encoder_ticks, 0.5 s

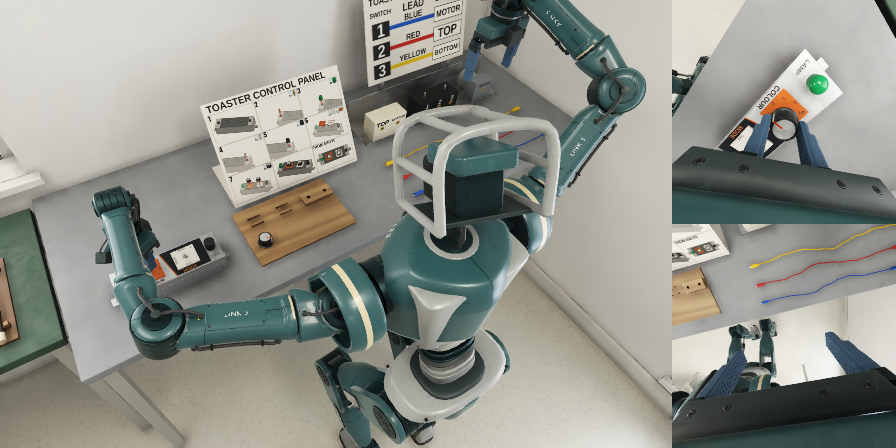R joints -5 138 36 81 -41 116 -158, 336 -344 431, 0 0 -100, 0 -100 0, 110. L joints 117 73 -115 79 -83 92 -54, 448 518 108, 0 0 -100, 85 52 0, 36. Torso joints 325. Base. Camera -277 458 1016, 52 -34 -78, -51 -86 4
1995,3616,2457,2975,1583,3364,245,110,3381,2884,740,2952,1102,3100,1432,36,325,0,0,2048

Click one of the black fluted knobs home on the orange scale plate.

1995,3616,2457,2975,1583,3364,245,110,3375,2885,739,2951,1102,3092,1432,1,325,0,0,2048
